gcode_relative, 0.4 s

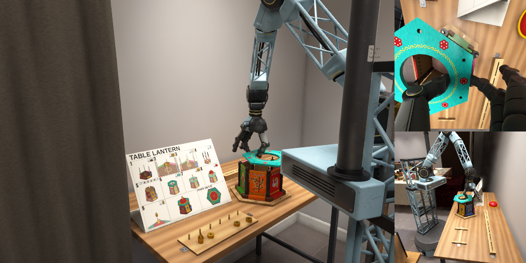R 606 102 996, 3 0 -100, 91 42 3, 38, tips 0 -32 175, 30 95 176, 0 29 178, -30 101 174. Base. Camera -551 699 1377, 94 -26 -21, -27 -96 -2

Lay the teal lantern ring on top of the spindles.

G91 G1 X-2.1 Y2.0 Z-2.1 A-0.1 B0.3 C-0.1 S23.7
